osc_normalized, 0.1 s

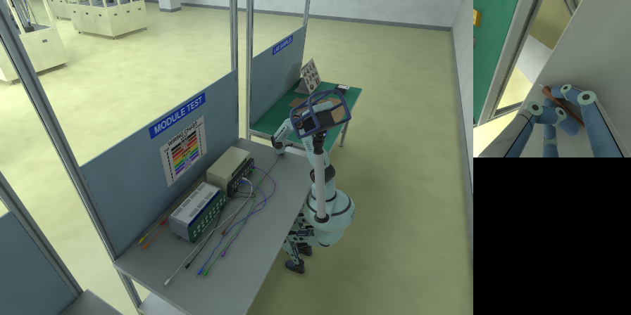R 348 -287 19, 1 -60 -80, -2 80 -60, 18, tips 0 29 102, 12 1 144, -11 1 144. Base. Camera -255 1433 1350, 41 -68 -61, -86 -50 -1

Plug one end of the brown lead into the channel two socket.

[0.000, 0.000, 0.000, 0.000, 0.000, 0.000, 0.79, 0.000, 0.000, 0.000, 0.000, 0.000, 0.000, 0.000, 0.000, 0.000, 0.000, 0.000, 0.000]
